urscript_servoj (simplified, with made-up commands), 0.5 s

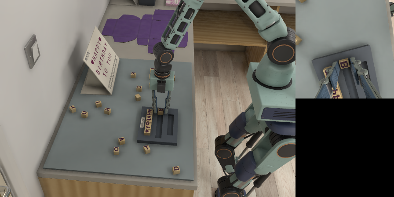R joints 10 40 15 116 -22 27 112, 460 21 850, 0 0 -100, -100 1 0, 32. Torso joints 400. Base. Camera 437 1048 1793, 6 -75 -65, -100 -8 1
servoj([0.1745, 0.6981, 0.2640, 2.0289, -0.3769, 0.4631, 1.9487])
rq_move(196)
set_torso([0.400])
set_base([0.000, 0.000, 0.0000])

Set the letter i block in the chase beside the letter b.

servoj([0.2032, 0.6535, 0.2991, 2.0198, -0.3618, 0.5227, 1.9239])
set_base([0.000, 0.000, 0.0002])
